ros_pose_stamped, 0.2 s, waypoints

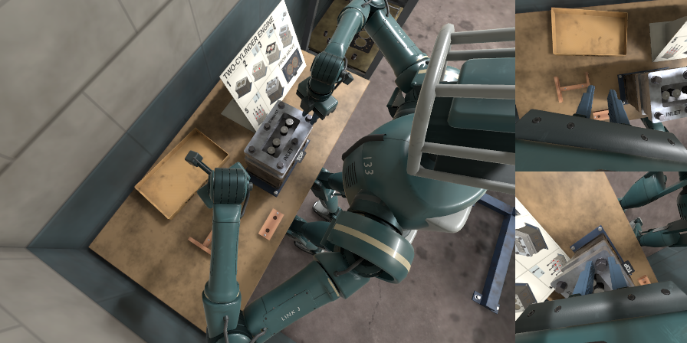R 305 -91 224, 0 0 -100, -94 35 0, 26. L 403 243 281, 32 -13 -94, -36 -93 0, 25. Base. Camera 230 339 898, 17 -27 -95, -86 -52 -1
right_pose: {position: {x: 0.3052, y: -0.0915, z: 0.2236}, orientation: {x: 0.570, y: -0.822, z: -0.001, w: 0.001}}
right_gripper: {position: 0.0263}
left_pose: {position: {x: 0.4033, y: 0.2432, z: 0.2811}, orientation: {x: 0.968, y: -0.179, z: 0.172, w: 0.033}}
left_gripper: {position: 0.0255}
base: {forward: 0.0000, left: 0.0000, turn_left: 0.000}

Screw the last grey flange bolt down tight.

right_pose: {position: {x: 0.3050, y: -0.0914, z: 0.2235}, orientation: {x: 0.466, y: -0.885, z: -0.001, w: 0.001}}
right_gripper: {position: 0.0014}
left_pose: {position: {x: 0.4033, y: 0.2433, z: 0.2814}, orientation: {x: 0.968, y: -0.179, z: 0.172, w: 0.033}}
base: {forward: -0.0001, left: 0.0000, turn_left: 0.000}
